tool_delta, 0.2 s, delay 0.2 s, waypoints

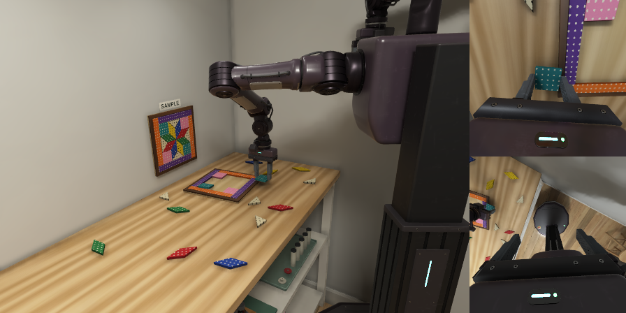R 480 56 1084, 0 100 0, 100 0 -7, 110. L 100 481 1121, 0 100 0, -82 1 57, 48. Base. Camera 528, -1 33 94, 100 4 0

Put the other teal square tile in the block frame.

R500500500500500500500 L510579509500500488490 B500500500
